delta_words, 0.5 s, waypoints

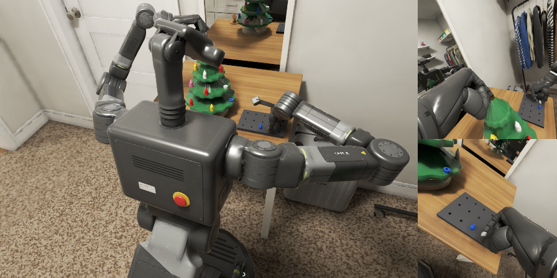R 192 763 826, -17 98 4, 24 1 97, 5, tips 15 31 124, 16 60 125, 7 43 74, -10 40 66, -22 39 59. L -45 476 992, 56 81 -15, -78 47 -40, 0, tips 21 -44 80, 18 -48 124, 6 -44 74, -10 -40 66, -22 -39 60. Base. Camera 1596, -5 70 71, 100 7 0

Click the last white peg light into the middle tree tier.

R left 1 up 2 near 1 close 5t500504501i500495499m500500500r500500499l500500500 L left 1 down 9 near 1 tipaway 0t499500500i500500500m500500500r500500500l500500500 B500500500
